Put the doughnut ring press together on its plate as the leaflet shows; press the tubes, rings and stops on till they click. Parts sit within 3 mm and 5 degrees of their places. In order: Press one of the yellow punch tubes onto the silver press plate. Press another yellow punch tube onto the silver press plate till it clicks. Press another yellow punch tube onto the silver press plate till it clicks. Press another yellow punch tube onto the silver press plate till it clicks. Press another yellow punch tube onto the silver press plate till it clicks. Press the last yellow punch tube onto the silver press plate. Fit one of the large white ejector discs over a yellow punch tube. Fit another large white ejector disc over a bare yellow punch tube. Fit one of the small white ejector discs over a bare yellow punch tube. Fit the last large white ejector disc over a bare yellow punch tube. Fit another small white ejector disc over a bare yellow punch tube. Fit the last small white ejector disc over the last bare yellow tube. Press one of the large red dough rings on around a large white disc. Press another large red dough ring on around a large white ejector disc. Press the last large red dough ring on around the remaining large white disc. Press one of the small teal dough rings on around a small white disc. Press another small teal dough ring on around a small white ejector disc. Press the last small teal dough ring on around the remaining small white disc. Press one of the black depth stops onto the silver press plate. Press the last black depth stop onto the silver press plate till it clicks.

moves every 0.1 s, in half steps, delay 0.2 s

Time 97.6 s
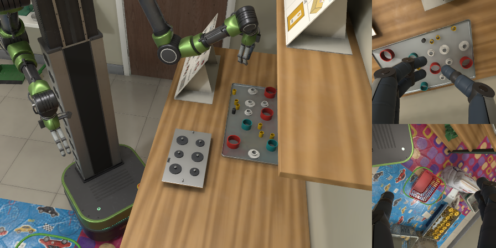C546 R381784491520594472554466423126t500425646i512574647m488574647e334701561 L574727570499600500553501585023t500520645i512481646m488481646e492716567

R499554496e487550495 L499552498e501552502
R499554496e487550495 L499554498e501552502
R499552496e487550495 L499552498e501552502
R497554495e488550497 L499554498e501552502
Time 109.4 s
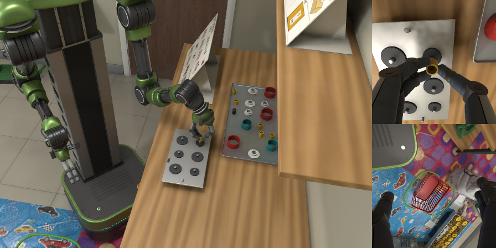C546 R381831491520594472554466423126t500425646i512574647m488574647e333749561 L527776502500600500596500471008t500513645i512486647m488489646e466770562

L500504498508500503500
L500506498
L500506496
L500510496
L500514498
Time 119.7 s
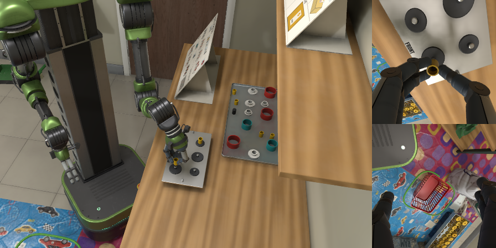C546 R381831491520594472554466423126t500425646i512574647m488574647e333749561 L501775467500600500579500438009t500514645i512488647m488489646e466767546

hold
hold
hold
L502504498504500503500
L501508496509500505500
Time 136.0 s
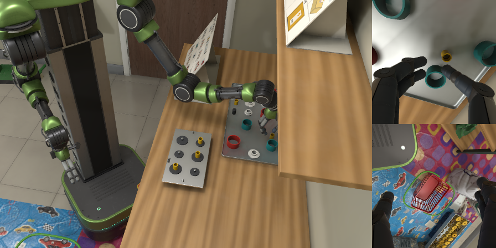C546 R381831491520594472554466423126t500425646i512574647m488574647e333749561 L602780517499600500599501512024t500521646i512480646m488480646e511750549

L502504498500500498500
hold
hold
L500500496
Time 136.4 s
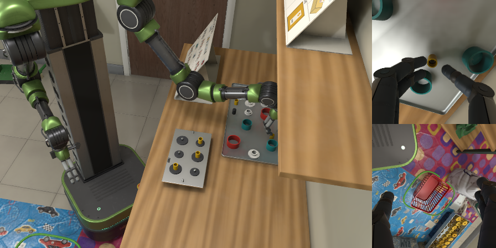C546 R381831491520594472554466423126t500425646i512574647m488574647e333749561 L608783520500600500599500516024t500521646i512480646m488480646e514748549

hold
hold
L500498496
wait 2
L500502496
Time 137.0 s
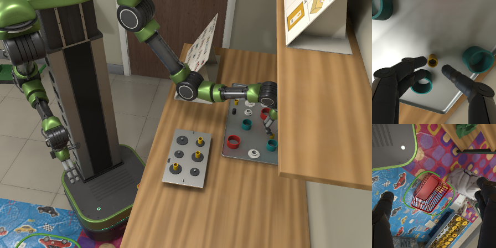C546 R381831491520594472554466423126t500425646i512574647m488574647e333749561 L608783520500600500599500516024t500521646i512480646m488480646e514748549

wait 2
L500510498
L500520498
L500530498
L500530498
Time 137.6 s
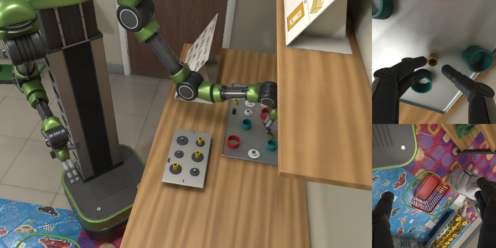C546 R381831491520594472554466423126t500425646i512574647m488574647e333749561 L608783519500600500599500516024t500521646i512480646m488480646e514748549

L498528498
L498522498t500495500i500504500m500503500
L500516498i500505500m500504500
Lt500495500m500504500
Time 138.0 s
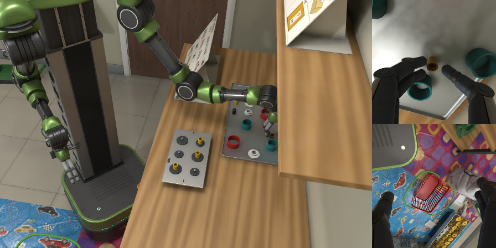C546 R381831491520594472554466423126t500425646i512574647m488574647e333749561 L608788519500600500599500516024t500521646i512480646m488480646e513749549

L500504496t500494500i500505500m500504500
Lt500495500i500505500m500504500
Lt500499500i500501500m500504500
L500502498m500504500
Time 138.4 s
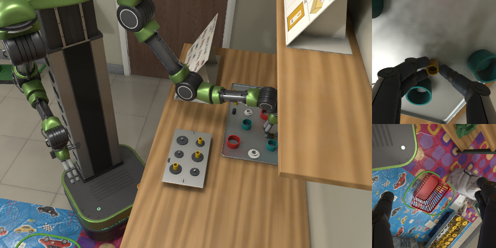C546 R381831491520594472554466423126t500425646i512574647m488574647e333749561 L608790519500600500599500516014t500515646i512485647m488484646e513749549

Lt500496499i500503499m500501500
Lt500491497i500506498m500502499
hold
Li500507498m500504498
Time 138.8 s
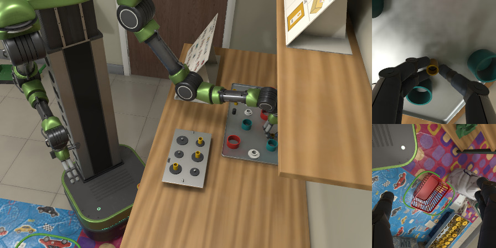C546 R381831491520594472554466423126t500425646i512574647m488574647e333749561 L608790519500600500599500516012t500515646i512486647m488487647e513749549

L498504500
hold
hold
L500502498
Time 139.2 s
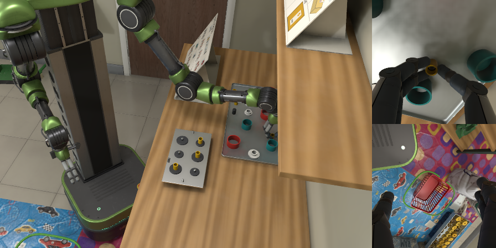C546 R381831491520594472554466423126t500425646i512574647m488574647e333749561 L608790519500600500599500516009t500513646i512486647m488486646e513749549

Lt500492497m500505499
Lt500491496i500508497m500506498
L500492498t500492497m500505498
L500476498t500494498i500507498m500504499
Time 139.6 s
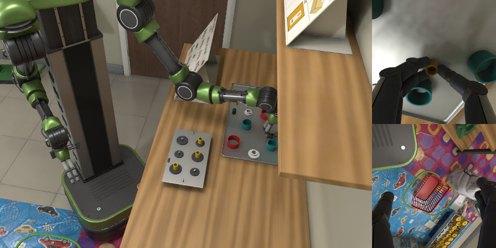C546 R381831491520594472554466423126t500425646i512574647m488574647e333749561 L608790520500600500599500516009t500513646i512486647m488486646e513749550

L498456496
L491444495
L470442488500504500500
L441446477500508500500
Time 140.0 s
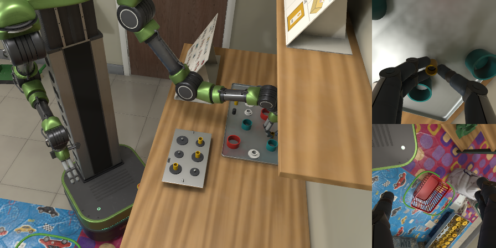C546 R381831491520594472554466423126t500425646i512574647m488574647e333749561 L608787520500600500599500516009t500513646i512486647m488486647e513749549

L412456469500512500500
L391464463500514500500t500493497m500505498
L380472460500516502500t500492497i500508497m500506498
L376476459500516502500t500491496m500506497
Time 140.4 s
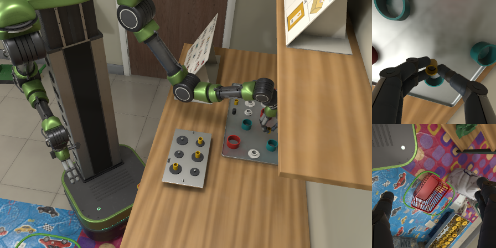C546 R381831491520594472554466423126t500425646i512574647m488574647e333749561 L600777517501600500599499512009t500513646i512486647m488486647e509752549

L376480457500516502500i500509497
L376484457502516502500
L376488457502516502500t500492497
L374492457500516502500
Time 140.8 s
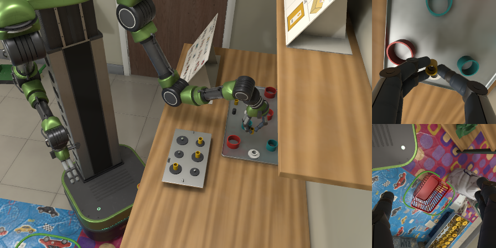C546 R381831491520594472554466423126t500425646i512574647m488574647e333749561 L579772510501600500600499503009t500512645i512486647m488487646e497759549

L374494457500516502500
L374498457500516502500
L374500457500516502500
L374502457500516502500
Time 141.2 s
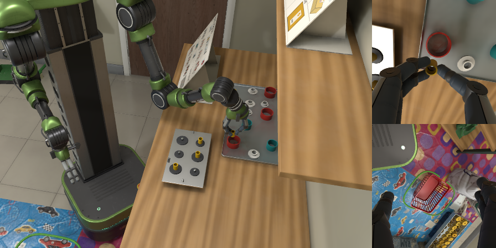C546 R381831491520594472554466423126t500425646i512574647m488574647e333749561 L558770503501600500600499493009t500512645i512486647m488487646e485763550

L374502457500516502500
L376502457500516502500
L376506459500516502500
L376508457500516502500
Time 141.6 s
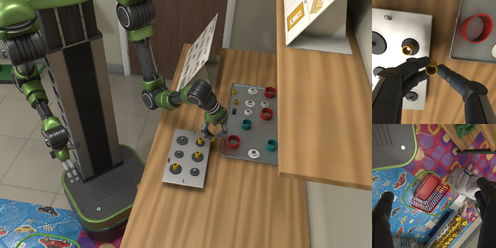C546 R381831491520594472554466423126t500425646i512574647m488574647e333749561 L536770496501600500599499484009t500512645i512486647m488487646e475767551

L382512460500516502500
L395518465500514502500
L422524473500510500500
L454532484t500495498i500508497m500504499
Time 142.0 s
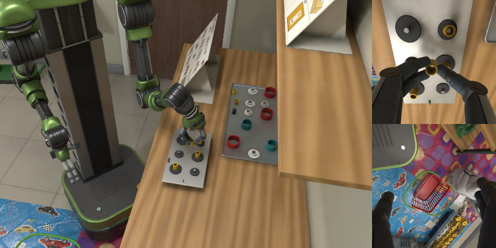C546 R381831491520594472554466423126t500425646i512574647m488574647e333749561 L517771490501600500597499476009t500512645i512486647m488487646e467768554

L481528490
hold
L500508496500500502500i500507497
hold
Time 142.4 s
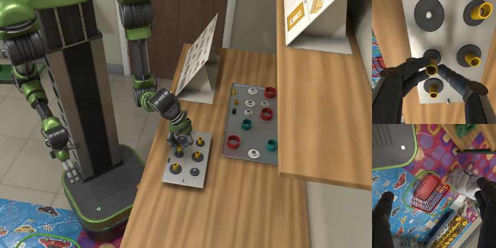C546 R381831491520594472554466423126t500425646i512574647m488574647e333749561 L505775487501600500595499470009t500512645i512486647m488487646e463769557

hold
L500502498
L500504498502500502500
L500508496504500503500
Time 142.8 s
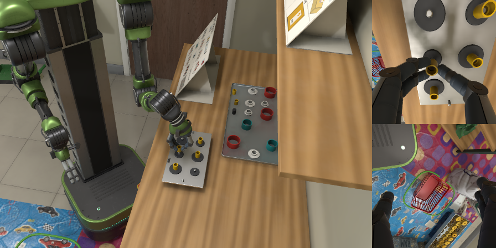C546 R381831491520594472554466423126t500425646i512574647m488574647e333749561 L505776486500600500595500470009t500513645i512486647m488487646e463769557

L500512496506500503500
L500514496
L500516496
L500520496
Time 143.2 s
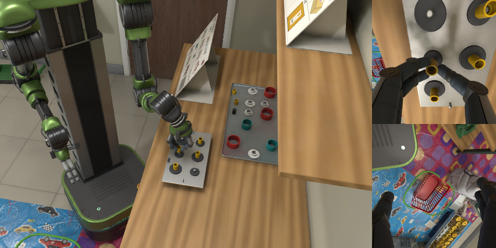C546 R381831491520594472554466423126t500425646i512574647m488574647e333749561 L504777486498600502595502470009t500513645i512486647m488487646e464769556

L500520498t500497499i500503499m500502499
L500516498t500499500i500501500m500501500
Lt500502500i500499500m500498500
L500502496t500503500i500497500m500497500
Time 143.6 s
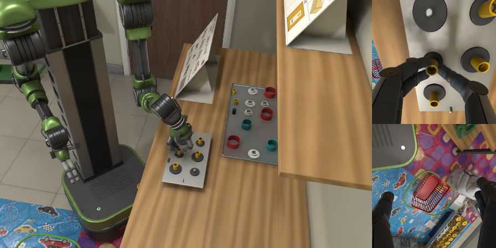C546 R381831491520594472554466423126t500425646i512574647m488574647e333749561 L504780486498600503595502470010t500513646i512486647m488487646e463769557

L500492498498500498500m500497500
L498476498496500497500
L496470500494500497500t500502500
L496478499m500501500
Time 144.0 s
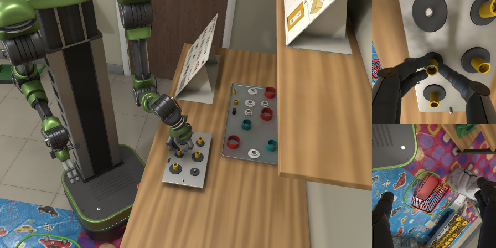C546 R381831491520594472554466423126t500425646i512574647m488574647e333749561 L504780486499600502595502470015t500516646i512483647m488484646e463770558

Lt500494500i500506500m500504501
L500502498t500494500
L500506498t500494500i500506500m500505500
L500508498t500494500i500506500m500506500
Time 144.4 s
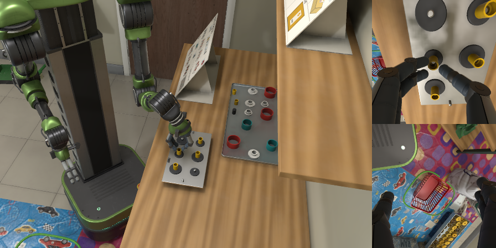C546 R381831491520594472554466423126t500425646i512574647m488574647e333749561 L504776486500600500595500470015t500516646i512484647m488484647e463770557

L500512496t500494500i500506500m500506500
L500522496t500495500i500506500m500506500
L498530498t500498499i500502499m500502499
L498540498t500496498i500504498m500503498
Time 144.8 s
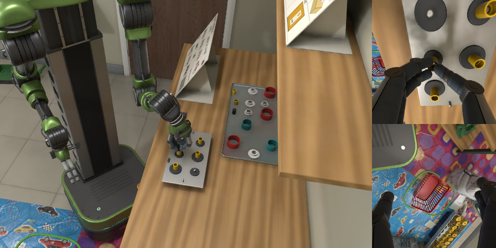C546 R381831491520594472554466423126t500425646i512574647m488574647e333749561 L504777486500600499595500470001t500508646i512491648m488491647e463770558

L498544498t500494497i500507497m500506497
Lt500492497i500509497m500508497
L498530498m500508497
L498512498
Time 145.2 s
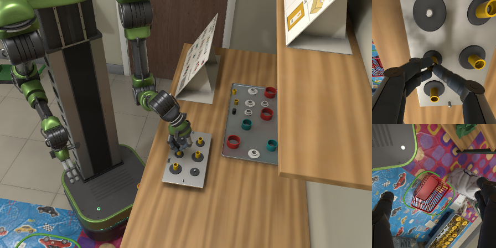C546 R380831491520594472554465423126t500425646i512574647m488574647e333749560 L504778486502600498595498470000t500507644i512490647m488490647e463770559

L498492498t500494498i500508497m500507497
L498474498t500501500i500502498m500501498
L498466498t500508501i500495499m500495499
L498470498t500511501i500493499m500493500
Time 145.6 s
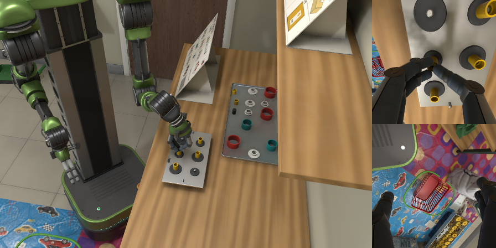C546 R381831491520594472554466423126t500425646i512574647m488574647e333749560 L504777486500600500595500470000t500507644i512490647m488490647e463770558

hold
hold
hold
hold
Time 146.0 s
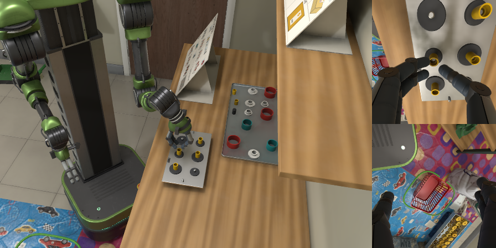C546 R381831491520594472554466423126t500425646i512574647m488574647e333749561 L504773487500600500595500470015t500517645i512485646m488485646e464769556

L500500496
L500498496
hold
hold
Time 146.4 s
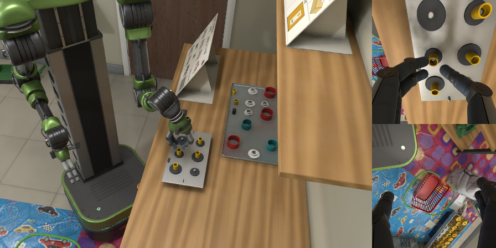C546 R381831491520594472554466423126t500425646i512574647m488574647e333749561 L504773487500600500595500470017t500518645i512484646m488484647e464769555

hold
hold
B504496499
B508491499
B509489499
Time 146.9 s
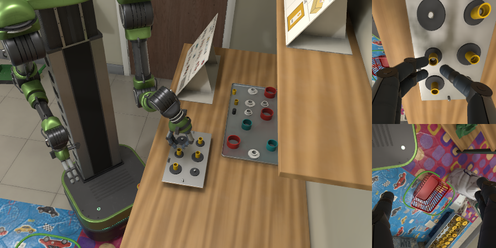C546 R381831491520594472554466423126t500425646i512574647m488574647e333749561 L504773486500600500595500470017t500518645i512484646m488484647e464769555

hold
hold
hold
hold
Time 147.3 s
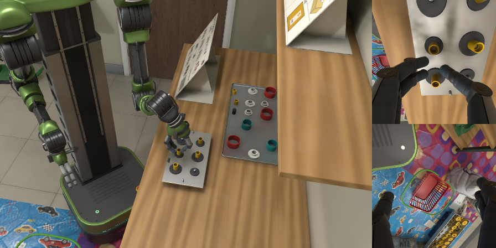C546 R379831486520594472554466423126t500425646i512574647m488574647e332749557 L502773481500600500595500470017t500518645i512484646m488484647e463769551

hold
hold
hold
hold
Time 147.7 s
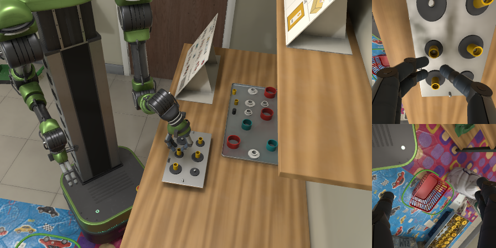C546 R380831488520594472554466423126t500425646i512574647m488574647e332749557 L503773482500600500595500470017t500518645i512484646m488484647e463769551

hold
R498500498 L500500498
R498494496e492490499 L500494496e500494504
R498490496e492484497 L500490496e500488504
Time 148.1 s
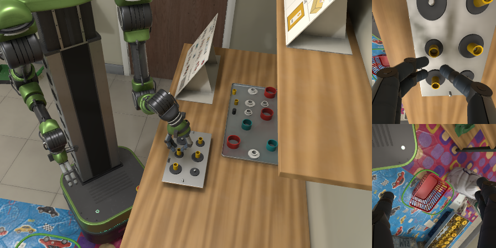C546 R379831487520594472554466423126t500425646i512574647m488574647e332749557 L503773482500600500595500470017t500518645i512484646m488484647e463769551

R500490496 L500490496e499488504
hold
hold
hold
